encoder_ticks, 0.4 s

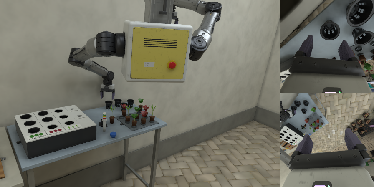R joints 131 37 -112 83 121 -98 41, 545 -248 654, 0 0 -100, 0 -100 0, 94. L joints 69 29 -106 76 77 -61 32, 551 186 102, -1 0 -100, -34 -94 1, 76. Torso joints 509. Base. Camera -1066 306 706, 92 -22 -33, -20 -98 7
3535,2473,772,2988,3420,928,2517,94,2837,2382,844,2913,2929,1352,2418,76,509,0,0,2048

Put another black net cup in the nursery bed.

3535,2473,772,2989,3419,929,2517,94,2820,2342,845,2846,2938,1367,2393,76,510,0,0,2048
